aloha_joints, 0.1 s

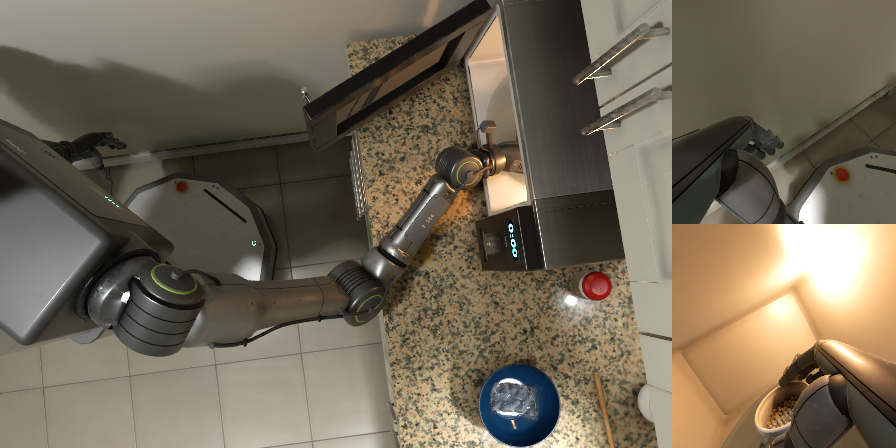R joints 23 34 80 -27 -44 127, 808 -614 1008, 93 0 -36, 8 -98 20, 75, tips 18 9 148, 25 94 149, 4 109 149, -15 104 145, -33 100 130. L joints -37 6 85 27 -32 17, 125 292 489, -13 -47 -87, -76 -51 39, 114, tips 18 13 147, 25 -124 148, 5 -125 149, -15 -125 145, -33 -123 122. Torso joints 792. Camera 286 -434 2098, 6 5 -100, 61 -79 0
[-0.642, 0.104, 1.484, 0.477, -0.557, 0.294, 1.00, 0.018, 0.013, 0.147, 0.025, -0.124, 0.148, 0.005, -0.125, 0.149, -0.015, -0.125, 0.145, -0.033, -0.123, 0.122, 0.393, 0.598, 1.399, -0.464, -0.765, 2.210, 0.66, 0.018, 0.009, 0.148, 0.025, 0.094, 0.149, 0.004, 0.109, 0.149, -0.015, 0.104, 0.145, -0.033, 0.100, 0.130, 0.792]

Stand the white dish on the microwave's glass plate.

[-0.642, 0.104, 1.484, 0.477, -0.557, 0.294, 1.00, 0.018, 0.013, 0.147, 0.025, -0.124, 0.148, 0.005, -0.125, 0.149, -0.015, -0.125, 0.145, -0.033, -0.123, 0.122, 0.393, 0.593, 1.393, -0.474, -0.762, 2.216, 0.52, 0.018, 0.025, 0.147, 0.025, 0.093, 0.149, 0.005, 0.099, 0.149, -0.015, 0.101, 0.145, -0.033, 0.100, 0.130, 0.792]
